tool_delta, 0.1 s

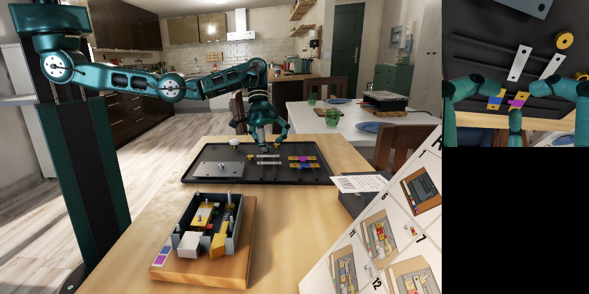R 141 277 773, 26 96 11, 35 -20 92, 41, tips 0 -29 136, 25 14 136, -25 14 136. Base. Camera 1154, -2 33 95, 100 7 0

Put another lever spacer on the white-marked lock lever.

R514499509505512466501t500500500i500500500m500500500 B500500500
